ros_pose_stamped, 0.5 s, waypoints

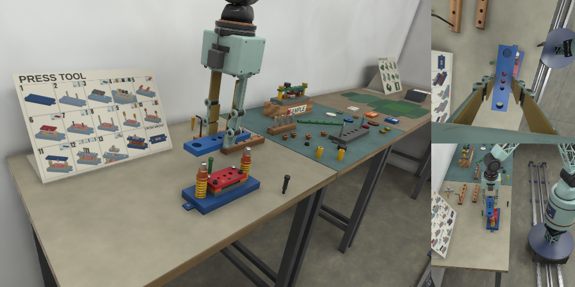R 704 1 1018, 2 -1 -100, -93 37 -2, 49. Base. Camera 491 623 1292, 31 -85 -42, -92 -38 10
pose: {position: {x: 0.7036, y: 0.0013, z: 1.0180}, orientation: {x: -0.560, y: 0.828, z: -0.009, w: 0.006}}
gripper: {position: 0.0490}
base: {forward: 0.0000, left: 0.0000, turn_left: 0.000}

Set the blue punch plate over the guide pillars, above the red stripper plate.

pose: {position: {x: 0.6756, y: 0.0068, z: 1.0030}, orientation: {x: -0.531, y: 0.847, z: -0.002, w: 0.000}}
gripper: {position: 0.0394}
base: {forward: -0.0002, left: 0.0001, turn_left: 0.000}
